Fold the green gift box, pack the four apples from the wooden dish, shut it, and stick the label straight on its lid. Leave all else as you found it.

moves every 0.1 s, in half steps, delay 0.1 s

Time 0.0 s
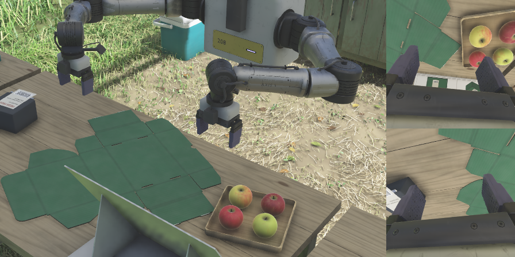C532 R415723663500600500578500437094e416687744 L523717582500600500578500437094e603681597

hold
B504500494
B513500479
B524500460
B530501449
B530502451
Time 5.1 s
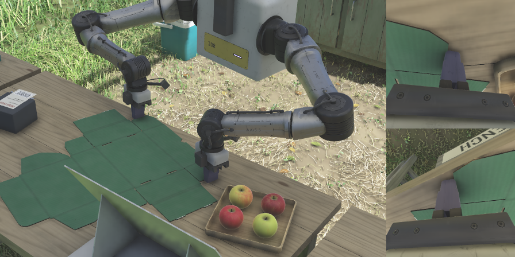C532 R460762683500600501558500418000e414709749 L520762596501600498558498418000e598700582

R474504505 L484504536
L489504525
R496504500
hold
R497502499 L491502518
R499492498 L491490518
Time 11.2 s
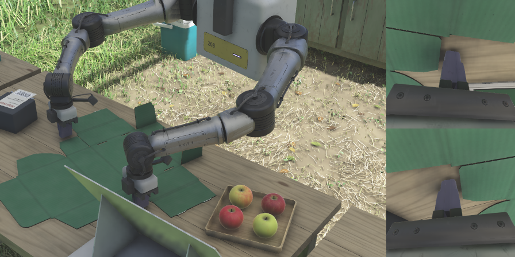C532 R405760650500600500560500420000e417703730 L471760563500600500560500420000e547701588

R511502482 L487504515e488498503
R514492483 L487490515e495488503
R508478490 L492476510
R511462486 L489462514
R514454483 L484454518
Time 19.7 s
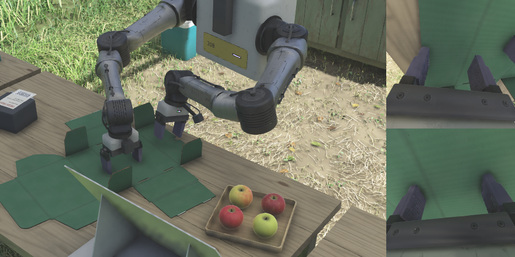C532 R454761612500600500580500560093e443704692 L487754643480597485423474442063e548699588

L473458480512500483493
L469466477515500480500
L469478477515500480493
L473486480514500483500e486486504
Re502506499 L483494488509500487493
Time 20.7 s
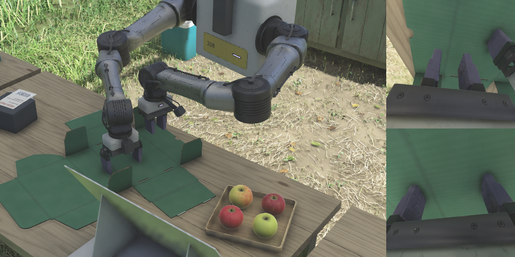C532 R454761612500600500580500560093e443704692 L479745637500600500420500440026e545691589

L504502505500500500493
hold
L503502501500500500494
hold
L503500501502500499497
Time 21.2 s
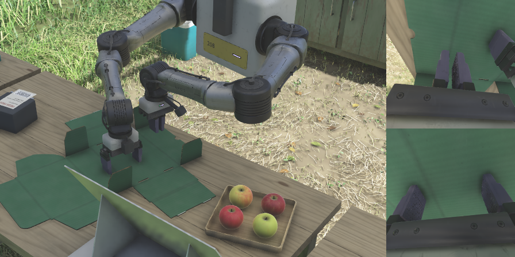C532 R454761612500600500580500560093e443704692 L479745637500600500420500440010e545691589

hold
L503500503500500500497
R504514505 L503502503
R499486507 L503506503
R491450509 L503508501
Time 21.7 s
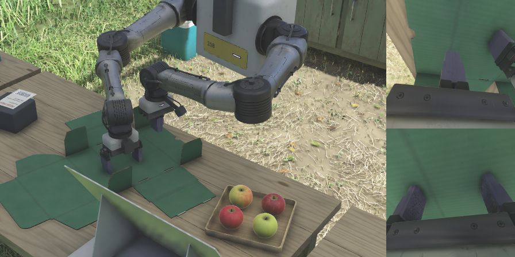C532 R454761612500600500580500560094e443704692 L479745637500600500420500440000e545691589

R479414507
R468400508
R453410517e471446527 L497500499
R437428531
R419456544
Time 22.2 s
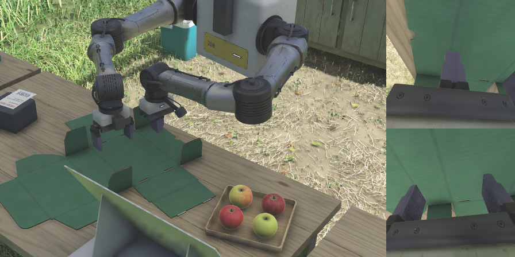C532 R446740615500600500580500560094e438694696 L479746637500600500420500440000e545692589

R412482552
R406494555
R409500551
R426512541e472502539 Le502500499
R449524528e483508525
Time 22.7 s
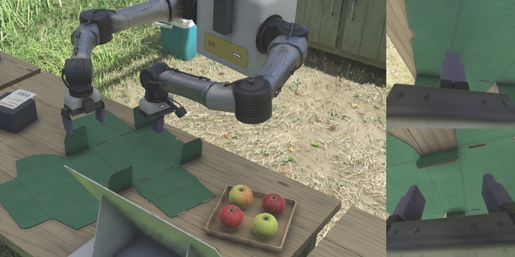C532 R424736628500600500580500560094e427691709 L479746637500600500420500440000e545691589

R475520514e492508512
Re497500503 Le502504499
hold
hold
hold
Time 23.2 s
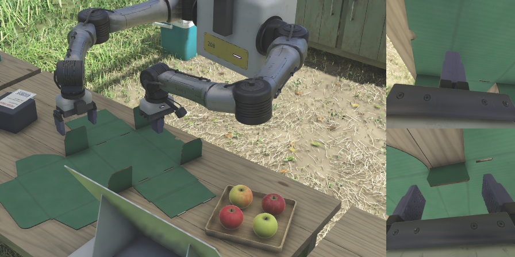C532 R419739631500600500580500560094e425692712 L480746637500600500420500440000e545692589

hold
R516498492 L503504507500500500540
R532494483 L509506515498500501540
R552496474 L514510525497500503540
R563500469 L518512529497500503540
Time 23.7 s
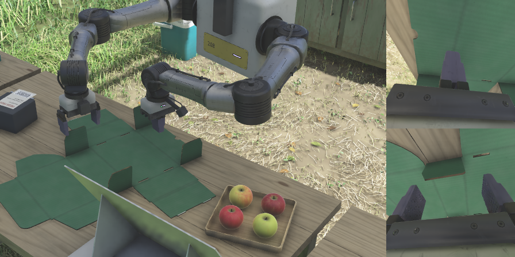C532 R423738628500600500580500560094e426691711 L481747639499600499420499440000e545692589

R568508466 L517514532497500503540
R568512466 L516516530497500503540
R565520465 L515520528497500503540
R562526467 L514522525495500504539
R555540472 L513528523495500504500
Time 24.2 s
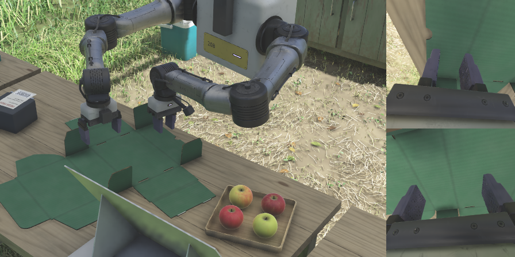C532 R440741620500600500580500560094e432693702 L485751647496600497420495440039e543695590

R546550476 L511530519497500503500
R534562482e523528483 L507528515499500503500
R521566488e518528487 L504524509499500503500
R511562495 L503520505499500503500
R504552498 L502516504499500503500
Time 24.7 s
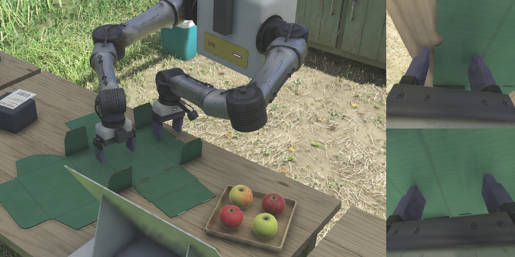C532 R449756615500600500580500560094e439700696 L487758650493600494421491440064e542699591

R503540501 L498516501
R503532501 L495520498
R506524504 L483516488
R510524507 L477508480
L478506481
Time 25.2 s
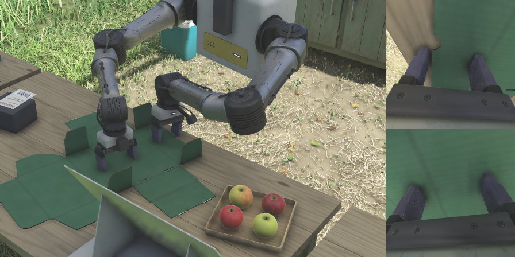C532 R450761615500600500580500560094e440704695 L485761650493600495420491440066e541701591

L488506488
hold
hold
L488498488494498507506
L488492488
L488484488
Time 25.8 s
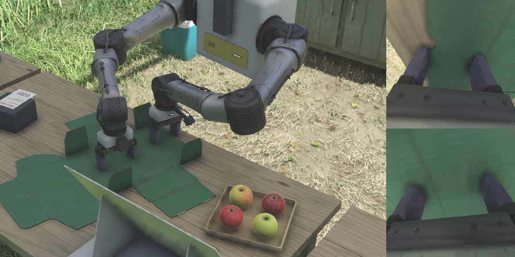C532 R450761615500600500580500560094e440704695 L484761649495600496420493440068e541702591

L485474487
L485468487
L484466485
L482464484
L481464482
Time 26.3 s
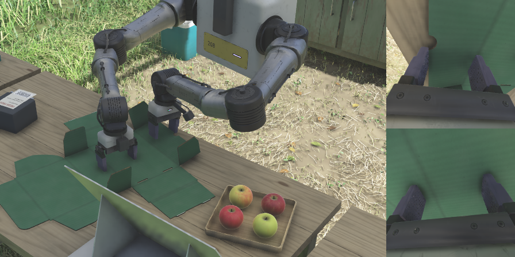C532 R450761615500600500580500560093e440704695 L483756649494600495421492440066e541699591

L477466480
L477470480
L481482482
hold
L491502491
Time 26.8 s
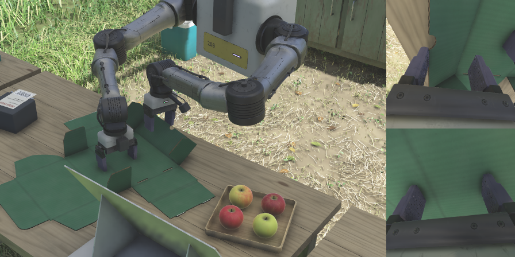C532 R450761615500600500580500560093e440704696 L480748646494600495421492440066e541694591

hold
L497508493
R506524504 L517524499493500510500
R503522501 L539542504489500514500e524516489
L547552500487500515500e524522491
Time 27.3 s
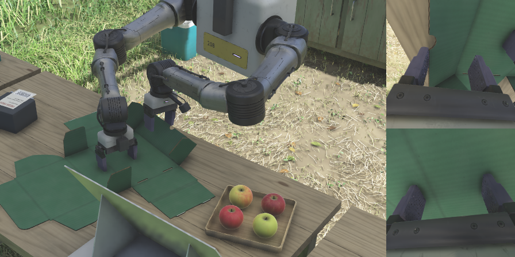C532 R450761615500600500580500560093e440704695 L481749647492600494421490440065e541695590

L542548500490500511500
L525532493493500510500
L512516488494500507500
L496504482496500506500
L484496481495500504500
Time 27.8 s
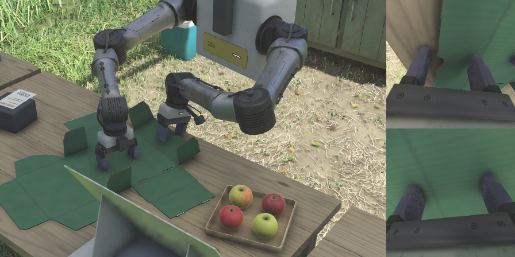C532 R450761615500600500580500560093e440704695 L489759645482597486423477441064e547699588

L484480485
L490466492500500500493
L483454488503500497500
L476452482507500490500
L469454477513500485500
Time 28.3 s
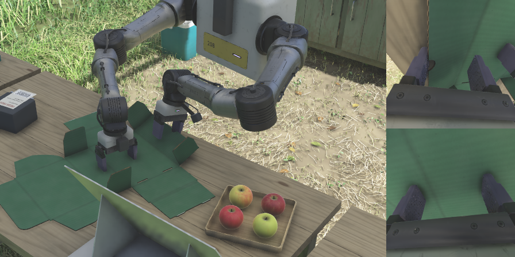C532 R450761615500600500580500560093e440704695 L486753642481597485423476441064e548696588

L466464474516500482500
L462476471516500482493
L469486475512500483500
L481494482509500487493
L492498493507500492500
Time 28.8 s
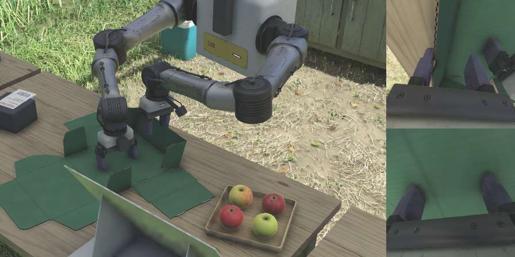C532 R450761615500600500580500560093e440704695 L478745636496600497421495440051e545691589

L505502502505500496493
L513502509
L512502508500500500493
hold
L502502499500500500493
